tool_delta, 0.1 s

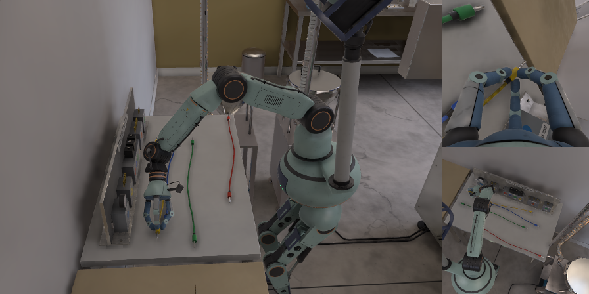R -190 954 922, 6 62 -78, -84 -39 -38, 12, tips 0 -16 146, 10 6 144, -13 7 146. Base. Camera 1856, 1 57 82, 100 -2 0

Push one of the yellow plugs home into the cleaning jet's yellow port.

R496497481489493512488t500503499i500500500m502496499 B500500500
